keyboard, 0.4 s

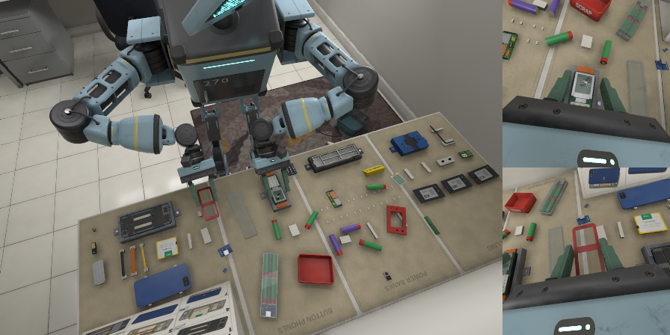R -162 779 360, 27 58 -77, -94 -1 -34, 46. L 65 809 406, 23 67 -70, -95 0 -32, 52. Camera 869, -3 85 52, 100 3 0

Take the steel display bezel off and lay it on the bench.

R> x9 L> d1 f13 x10
